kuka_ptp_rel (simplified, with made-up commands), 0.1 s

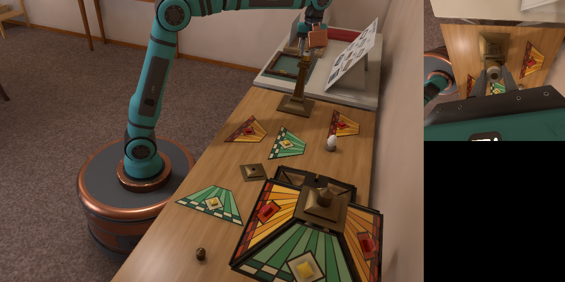R joints -55 13 79 0 87 111, 486 600 263, 0 0 -100, 83 55 0, 31. Base. Camera 1061 -621 809, -53 58 -62, 74 68 1

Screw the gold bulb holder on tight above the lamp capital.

PTP_REL {A1 -0.06, A2 0.02, A3 -0.08, A4 -0.05, A5 0.08, A6 11.81}
GRIP(0.7)
